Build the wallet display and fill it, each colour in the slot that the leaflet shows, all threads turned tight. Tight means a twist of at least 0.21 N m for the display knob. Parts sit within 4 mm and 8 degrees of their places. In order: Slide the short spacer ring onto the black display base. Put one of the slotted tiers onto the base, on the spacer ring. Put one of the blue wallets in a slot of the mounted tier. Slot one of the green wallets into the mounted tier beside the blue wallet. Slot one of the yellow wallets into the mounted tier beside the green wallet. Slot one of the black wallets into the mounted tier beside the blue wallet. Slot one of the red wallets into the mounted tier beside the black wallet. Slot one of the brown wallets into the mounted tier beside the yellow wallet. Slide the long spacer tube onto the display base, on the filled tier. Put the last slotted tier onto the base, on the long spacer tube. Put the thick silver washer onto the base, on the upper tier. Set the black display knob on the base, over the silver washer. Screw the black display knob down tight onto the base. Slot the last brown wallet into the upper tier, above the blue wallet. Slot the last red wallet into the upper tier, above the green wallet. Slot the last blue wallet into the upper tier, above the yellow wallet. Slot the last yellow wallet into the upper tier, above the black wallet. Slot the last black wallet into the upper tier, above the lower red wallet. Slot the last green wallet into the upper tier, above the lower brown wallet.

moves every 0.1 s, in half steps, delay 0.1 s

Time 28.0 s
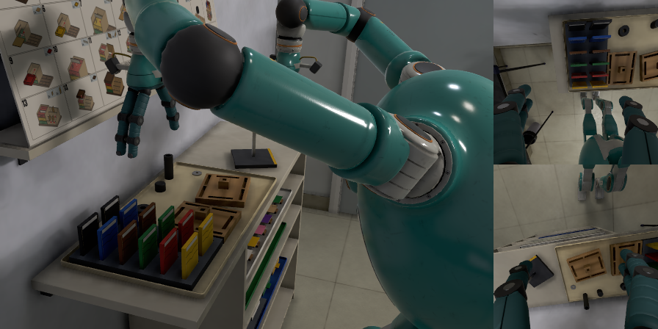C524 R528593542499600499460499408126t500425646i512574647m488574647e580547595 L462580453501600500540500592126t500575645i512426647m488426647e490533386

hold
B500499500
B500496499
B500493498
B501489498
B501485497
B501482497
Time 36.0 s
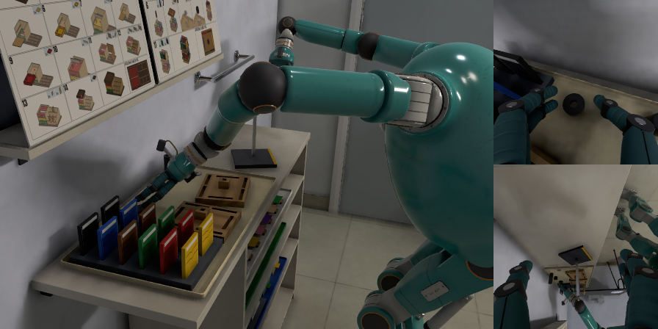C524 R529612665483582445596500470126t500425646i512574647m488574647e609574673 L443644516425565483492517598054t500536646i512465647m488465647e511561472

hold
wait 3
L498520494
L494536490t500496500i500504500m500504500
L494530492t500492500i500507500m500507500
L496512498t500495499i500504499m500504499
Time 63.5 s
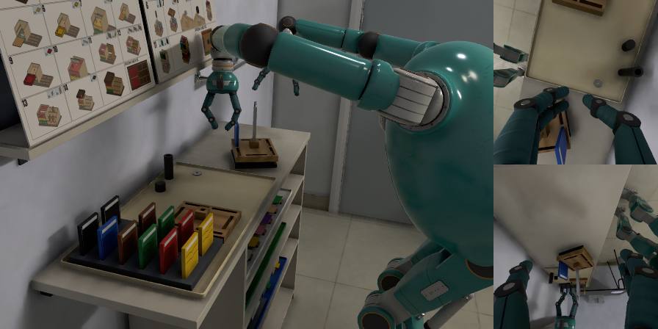C524 R529612665483582445595500470126t500425646i512574647m488574647e609574673 L486617572502597477401504509019t500519645i512482647m488483647e511550519

L477512373498520484500
L473510371504518484500e498500388
L467506371508516486500e508496388
L461504373514514490500
L457506373518512494500
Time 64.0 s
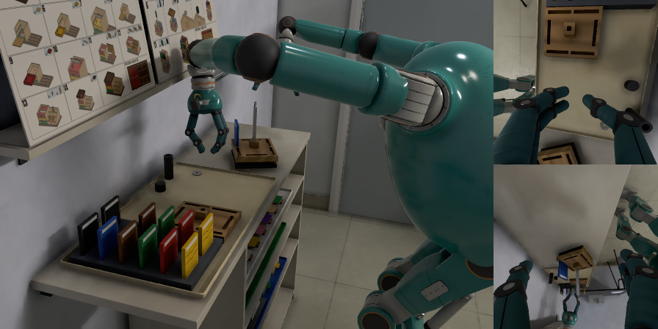C524 R529612665483582445595500470126t500425646i512574647m488574647e609574673 L479620537511597479405517527019t500519645i512482647m488483647e509551489

L451502375520508500500
L451506377518504502500
L455510377514500504500
L461514375510496506500
L467518373508494506500
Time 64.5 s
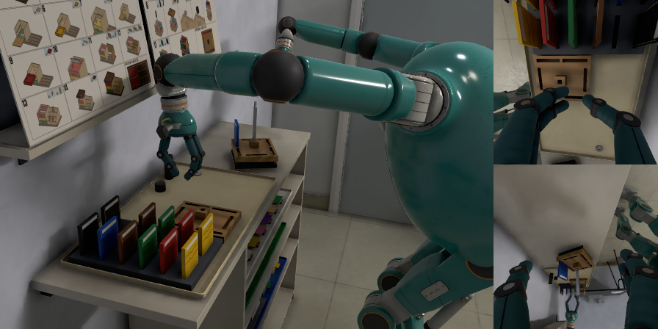C524 R529612665483582445595500470126t500425646i512574647m488574647e609574673 L467622503510599495406511533019t500519645i512482647m488483647e517553462

L474520379506494506500
L484522400502496504500
L492520428500496502500
L495512462
L498504486
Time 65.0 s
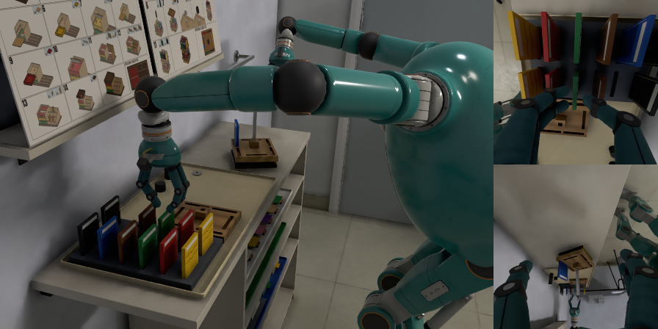C524 R529612665483582445595500470126t500425646i512574647m488574647e609574673 L462627477506600499405506529019t500519645i512482647m488483647e525555450

hold
hold
hold
L500500502
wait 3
L502522502
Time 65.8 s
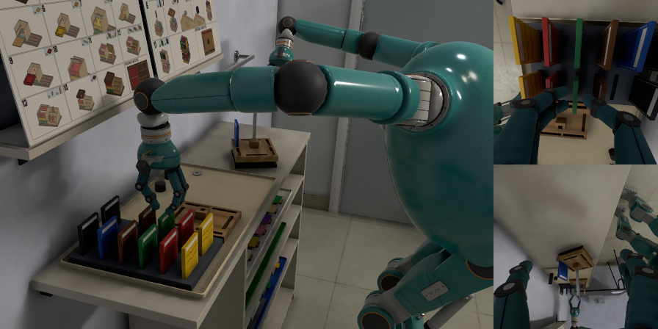C524 R529612665483582445596500470126t500425646i512574647m488574647e609574673 L462628476506600498405506529019t500519645i512482647m488483647e525555449

L502542502498500500500t500496500i500506499m500505499
L502534502
L500514500t500495500i500506500m500505500
L500504500t500495500i500505500m500504500
Lt500496500i500505500m500504500
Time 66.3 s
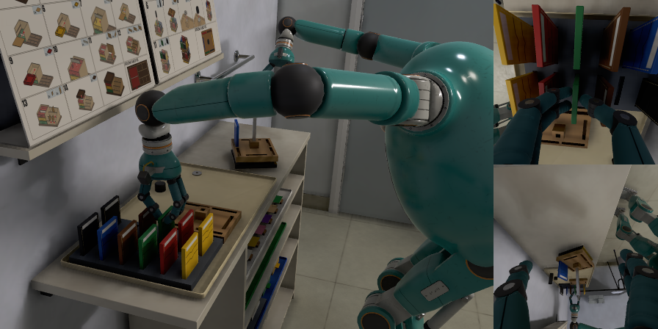C524 R529612665483582445596500470126t500425646i512574647m488574647e609574673 L462634477506600497405507529009t500514645i512488647m488487646e524556450

Lt500495500i500506500m500505500
Lt500501500i500501500m500505500
L500494500t500495498i500504498m500503499
L500488500t500489495i500508496m500506497
L500474502t500483492i500511495m500509495
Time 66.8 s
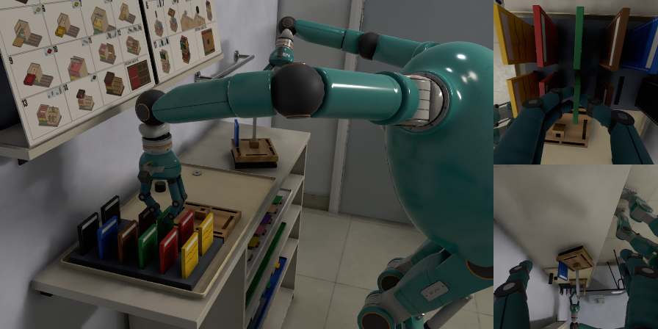C524 R529612665483582445596500470126t500425646i512574647m488574647e609574673 L462633477506600497405507529005t500512646i512491647m488491647e524556450

L502464510t500485493m500510495e504484502
L503458538502500498500t500485493i500512495m500511495
L507458570504502496500
L512464596502502496500
L518470612500500496500
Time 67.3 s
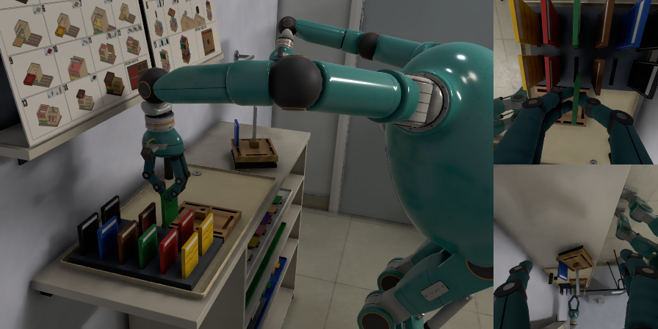C524 R529611665483582445596500470126t500425646i512574647m488574647e609574673 L463623488508600499405508530003t500511645i512491647m488491646e524554452

L526476617498496496500
L530482617494494496500
L534490617492492496500
L538498619490488498500e468490575
L538502617488482500500
